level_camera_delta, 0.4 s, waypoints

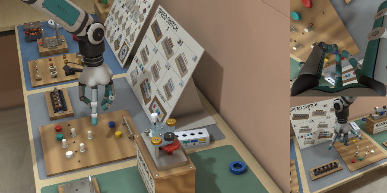R -193 770 1291, 0 100 0, 96 0 28, 18, tips 0 -17 147, 113 -37 129, 10 14 147, -10 13 146, -111 -36 131. Camera 1642, -3 50 87, 100 6 0

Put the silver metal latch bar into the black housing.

R574504455500500499501t500500500i499500500m501501500r500500500l497499497
